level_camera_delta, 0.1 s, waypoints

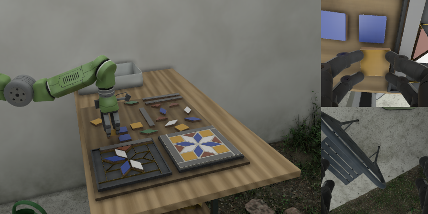R -485 493 436, 0 100 0, 35 0 94, 126, tips 18 -74 147, 18 74 147, -18 74 147, -18 -74 147. L -220 556 1040, 0 100 0, 35 0 -94, 30, tips 18 23 146, 18 -24 146, -18 -24 146, -18 25 146. Base. Camera 630, -2 41 91, 100 5 0

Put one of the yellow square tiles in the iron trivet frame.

R500500501500500500500 L498505429499497500485t500481492i500530487m500530487r500468486 B500500500
